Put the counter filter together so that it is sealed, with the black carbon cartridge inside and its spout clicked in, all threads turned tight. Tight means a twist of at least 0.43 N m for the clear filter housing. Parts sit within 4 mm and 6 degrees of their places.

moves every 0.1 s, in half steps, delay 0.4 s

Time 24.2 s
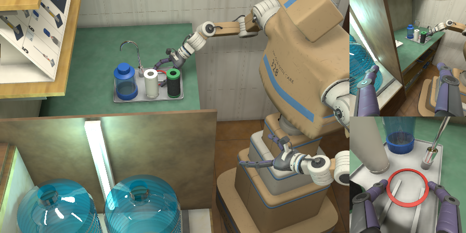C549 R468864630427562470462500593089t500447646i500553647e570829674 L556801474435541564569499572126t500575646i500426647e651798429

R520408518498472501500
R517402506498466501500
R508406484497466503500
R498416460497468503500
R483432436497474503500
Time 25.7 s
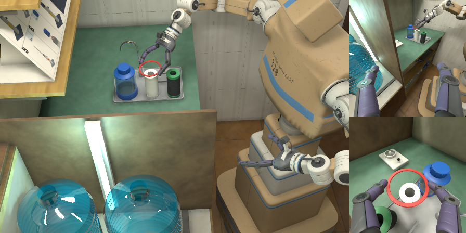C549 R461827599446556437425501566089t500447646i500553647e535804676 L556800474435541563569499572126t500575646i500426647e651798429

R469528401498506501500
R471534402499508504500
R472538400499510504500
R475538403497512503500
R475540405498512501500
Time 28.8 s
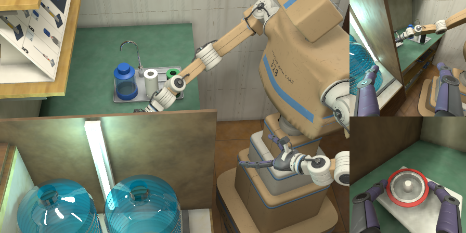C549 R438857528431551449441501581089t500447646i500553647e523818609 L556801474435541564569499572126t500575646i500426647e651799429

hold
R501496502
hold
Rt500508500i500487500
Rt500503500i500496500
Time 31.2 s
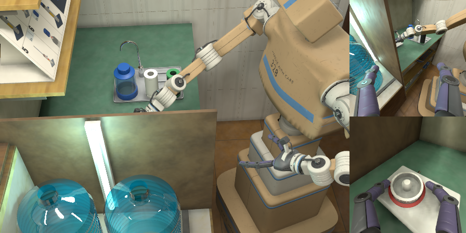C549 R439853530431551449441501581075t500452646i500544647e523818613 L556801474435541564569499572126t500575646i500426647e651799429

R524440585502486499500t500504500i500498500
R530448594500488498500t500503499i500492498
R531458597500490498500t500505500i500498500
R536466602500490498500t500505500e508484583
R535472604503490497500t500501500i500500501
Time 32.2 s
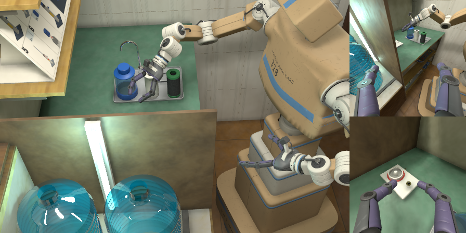C549 R451825569441553438427500569045t500468646i500529647e524814652 L556800474435541564569499572126t500575646i500426647e651799429

R532502607500494498500
R529506606502494499500
R526510608503494497500
R522516607
R518522606502496499500
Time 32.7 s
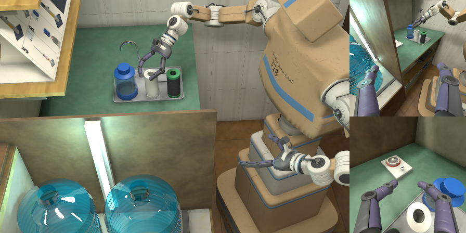C549 R460824596446554435423500564043t500470646i500530647e537809674 L556800474435541564569499572126t500575646i500426647e651799429

R511530604503496497500
R503536602503496497500
R492544595503498497500
R481546582505500497500
R472548567505500497500
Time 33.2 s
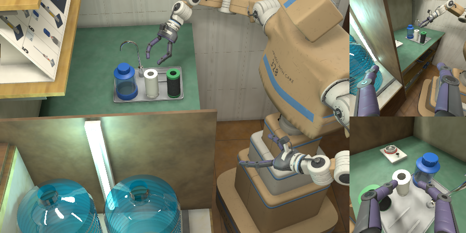C549 R466829624449556434421500561043t500470646i500530647e551804686 L557800474435541564569499572126t500575646i500426647e651798429

R469544550504500499500
R473534534
R479522519502502499500
R487512509
R495504503
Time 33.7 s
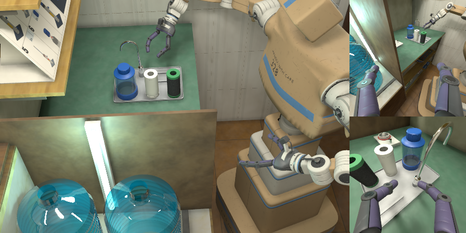C549 R462841645453559435419501559043t500470646i500530647e548798687 L556800474435541564569499572126t500575646i500426647e651798429

hold
R502498499502500500500
hold
hold
hold
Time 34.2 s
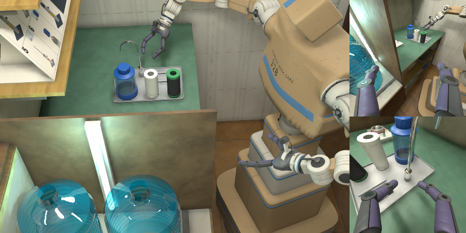C549 R457846649452560436420501560043t500470646i500530647e544797686 L556800474435541563569499572126t500575646i500426647e651798429

hold
hold
R503496497
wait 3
R499502496
R496506491498500500500
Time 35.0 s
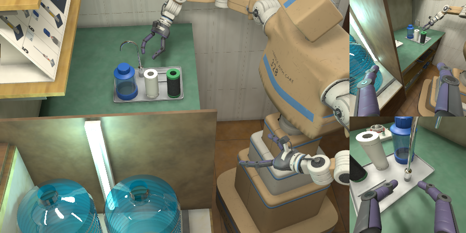C549 R457846648452560436420500560043t500470646i500530647e544797686 L556800474435541564569499572126t500575646i500426647e651798429

R488514482499500498500
R484520475499500496500
R481522470
R481524468
R482522473500500500500
R484520475
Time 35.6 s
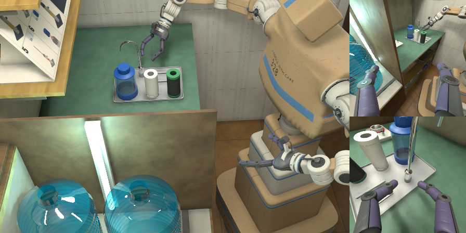C549 R455849646453561436420502560043t500470646i500530647e541799683 L556800474435541563569499572126t500575646i500426647e651798429

R487516478
R490512483500500500500
R494506490
R499502496
hold
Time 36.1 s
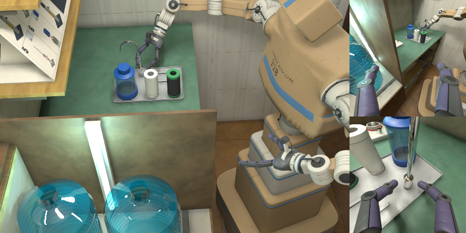C549 R450855638454561435420503559043t500470646i500530647e535802676 L556800474435541563569499572126t500575646i500426647e651798429

R502498499
hold
hold
Rt500506500i500494500
Rt500512500i500488500
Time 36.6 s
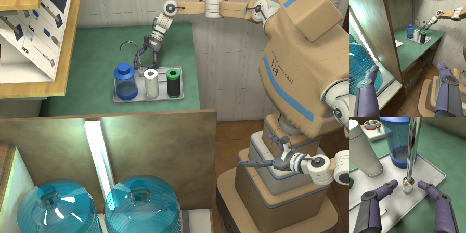C549 R448857637455561435419503559043t500470646i500530647e533803674 L556800474435541564569499572126t500575646i500426647e651798429

Rt500512500i500488500
Rt500502500i500495500
Rt500509497i500486496
Rt500522490i500469485
Rt500532482i500457472
Rt500532481i500456470
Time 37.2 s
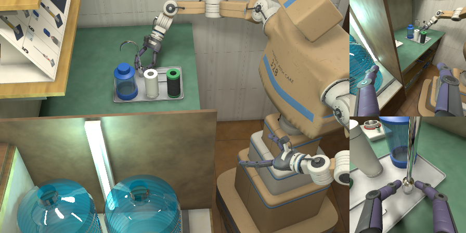C549 R448857636455561435419503559022t500481646i500520647e533803674 L556800474435541564569499572126t500575646i500426647e651798429

Rt500532482i500455470
hold
hold
R504492499
R504488499
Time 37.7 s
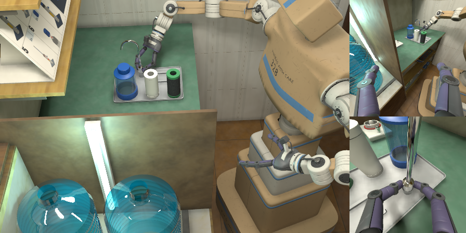C549 R448857636455561435419503559016t500484645i500517646e533803674 L556800474435541564569499572126t500575646i500426647e651798429

R502484500
R502478500
R502472499
R504468499
R510466502500502500500
R517466506500506500500
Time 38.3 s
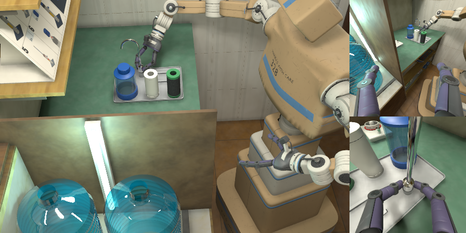C549 R448855636455561435419503559016t500484645i500517646e533802675 L556800474435541564569499572126t500575646i500426647e651798429

R533468515500512500500
R548470521500518500500
R559474521498520501500
R559480519498520501500
R547488518498518500500
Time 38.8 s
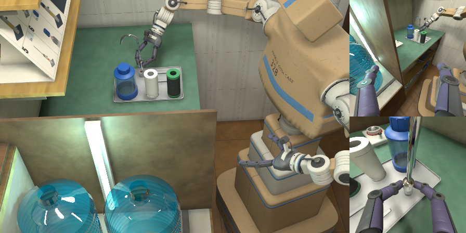C549 R450848637453561437421503562016t500484645i500517646e540801681 L556800474435541564569499572126t500575646i500426647e651798429

R531494514500512500500
R515498508500506500500
hold
R504498501
hold
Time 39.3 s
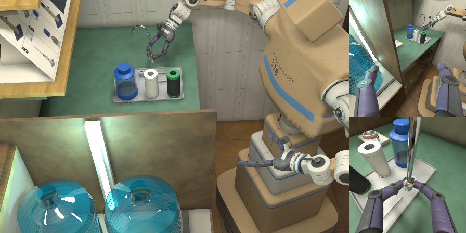C549 R463843643442561446433503574016t500484645i500517646e557805689 L557800474435541564569499572126t500575646i500426647e651798429

hold
R502496499
R502490499 L502492499
R502480500e497490497 L502482499e498486500
R502468500e498482493 L504470501e496476501
R502458500e496472493 L504460501e498464501
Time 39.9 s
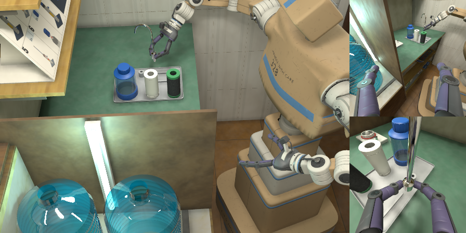C549 R464843644441561446434503575016t500484645i500517646e558805689 L556800474435541564569499572126t500575646i500426647e651798429

R502452499e495468495 L504454501e496458499
R502444500e495464497 L502446499e497452497
R502448500e495464497 L502450499e497454497
R502458500e497466497 L502458500e498460500
R502464499e499468496 L504464501e500464502
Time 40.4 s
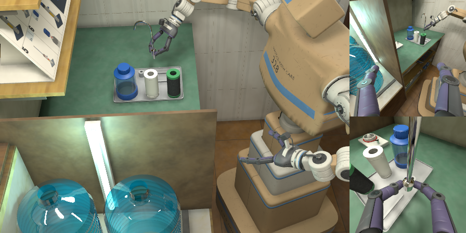C549 R464836643441561446434503575016t500484645i500517646e557800688 L556794474435541564569499572126t500575646i500426647e650791429

R502458499e499464496 L504460501e500460502
R502454500e499460498 L502456500e500458500
R502456500t500531483i500455469e499460498 L502456500e498458500
R504456501e499462498 L502456499e498458500
R504458501e499464498 L504458499e500460500
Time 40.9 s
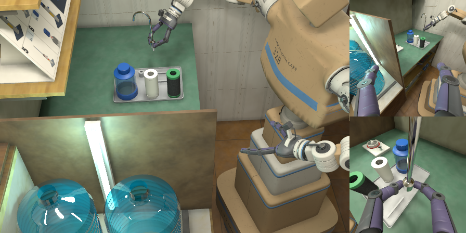C549 R464825643441561446434503575016t500484645i500517646e557791687 L556782474435541564569499572126t500575646i500426647e650781428

R502458500e499464498 L504460501e500462500
R502456499e497462497 L504458501e498460500
R502454499e497460497 L502454500e498456500
R502456499e499462498 L502456499e498458500
R502456500e499462498 L502458499e498460500
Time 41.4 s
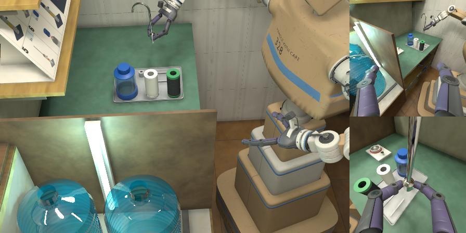C549 R464814644441561446434503575016t500484645i500517646e557781686 L556771474435541563569499572126t500575646i500426647e649770428

R504456501e497464497 L504458501e500460500
R504456501e497464497 L504458501e500460500
R502460500e499464496 L504460499e500462500
R502460500e497464495 L502460499e498462501
R502462499e499464496 L502464500e500464502
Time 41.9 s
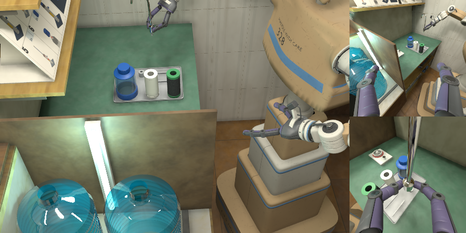C549 R463803643441561446434503575016t500484645i500517646e556771686 L556761474435541564569499572126t500575646i500426647e649759428

R502470500e499470496 L502472500e500468502
R504484501e499484496 L504484499e500482502
hold
hold
hold
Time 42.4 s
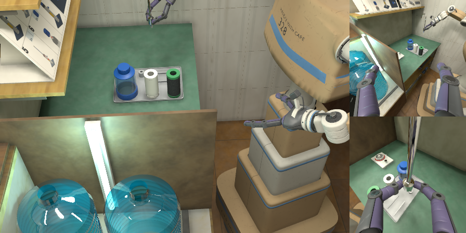C549 R463793643441561446434503575016t500484645i500517646e556762685 L556751474435541564569499572126t500575646i500426647e649750429

hold
hold
B502502501
B507509505
B514518511
B521528517
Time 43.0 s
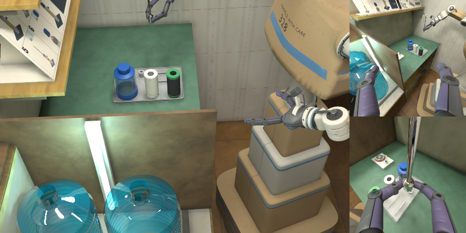C549 R464793644441561446434503575016t500484645i500517646e556762684 L556750474435541564569499572126t500575646i500426647e649749429

B527537522
B532544527
B536549530
B539553532
B539554532
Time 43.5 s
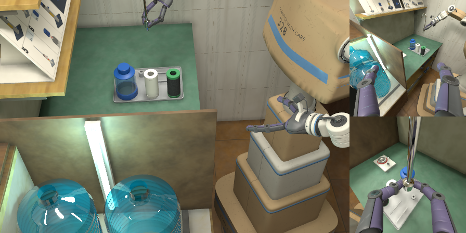C549 R458793627443561444432503573016t500484645i500517646e547762668 L557750462432541561567499575126t500575646i500426647e652750417

B539553532
B535547529
L504496506 B531542525
B525534520
B519526516
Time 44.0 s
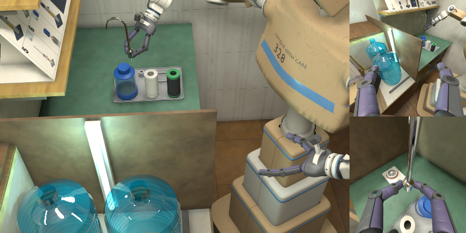C549 R444793577450561438424503565016t500484645i500517646e528762627 L561750423426541553558499582126t500575646i500426647e660749390

B511514509
hold
hold
hold
hold
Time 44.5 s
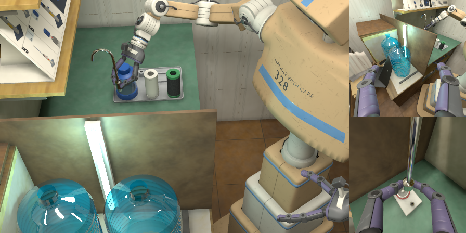C549 R438792542455561435419503559016t500484645i500517646e519762602 L567750398422541547551499586126t500575646i500426647e667750375

hold
hold
hold
hold
hold
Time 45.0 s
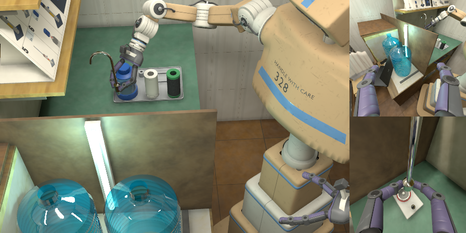C549 R438792542455561434419503559016t500484645i500517646e519762602 L566750398422541547551499586126t500575646i500426647e667749374

E487499
E461497
E426495
E393493
E370491
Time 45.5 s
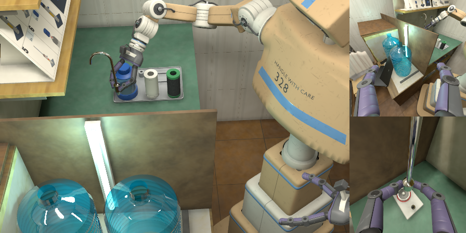C549 R438792542455561435419503559016t500484645i500517646e519762602 L566750398422541547551499586126t500575646i500426647e667749375

E364491
Rt500530484i500454468 E372491
E396493
E430495
hold
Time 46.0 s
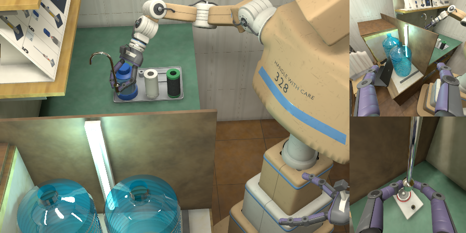C549 R438792541455561435419503559016t500484645i500517646e519762602 L566750398422541547551499586126t500575646i500426647e667749375

hold
hold
hold
hold
hold
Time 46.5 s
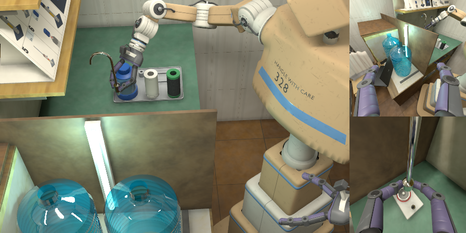C549 R438793541455561435419503559016t500484645i500517646e519762602 L566750398422541547551499586126t500575646i500426647e667749375

R502502504500504500500
R502510510500510500500
R501522517500518500500
R499530521501524502500
R500540522501530502500
R499542522501536502500
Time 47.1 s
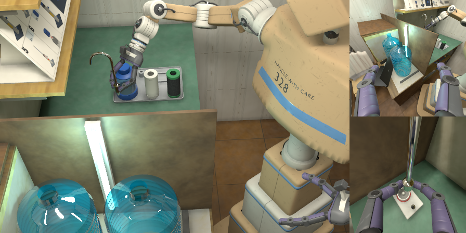C549 R438794542453561436421503561016t500484645i500517646e520763602 L566750398422541547551499586126t500575646i500426647e667749375

R498540519501538502500
R496538515501538502500
R495536509500538500500
R495534504500538500500
R496530500501538502500
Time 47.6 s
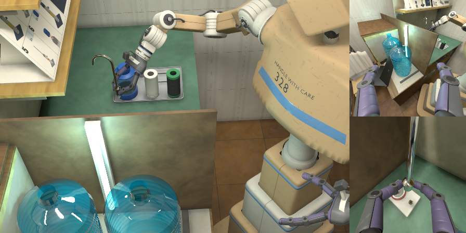C549 R436804548437561452440502580016t500484645i500517646e530774599 L566750398422541547551499586126t500575646i500426647e667749375

R496530497501540502500
R496530495501538502500
R495528494501538502500
R497530493503538501500e510524460
R499530494502538499500e495514467
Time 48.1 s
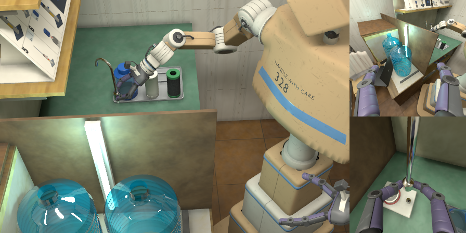C549 R434814550424561476471503596016t500484645i500517646e538785589 L566750398422541547551499586126t500575646i500426647e667749374

R499532494500538500500
R500534496501540502500
R501536497503538501500
R502538499503538501500
R503540501503538501500
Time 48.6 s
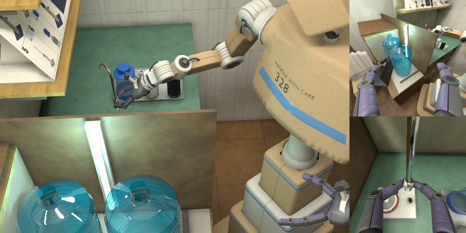C549 R433823548421562502504503600016t500484645i500517646e539791578 L566750397422541547551499586126t500575646i500426647e667749374

R506540504503538501500
R507540506503536501500
R508538507502532499500
R507532510502526499500e478496449
R507528510502520499500e481494460
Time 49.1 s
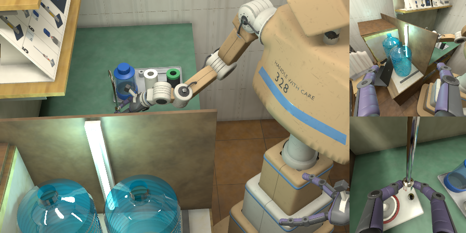C549 R434834549426562528537502593016t500484645i500517646e531792565 L566750397422541547551499586126t500575646i500426647e667749375

R506520508500514500500
R504512505500510500500
R504506503500506500500
R502502504
R500500504500502500500
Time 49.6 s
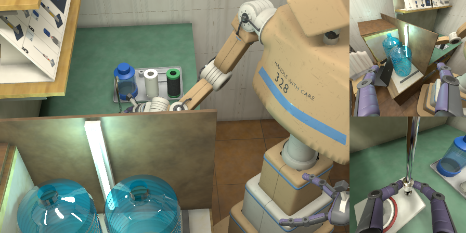C549 R436843551434562544556501583016t500484645i500517646e527791553 L566750397422541547551499586126t500575646i500426647e667749375

hold
hold
hold
hold
hold
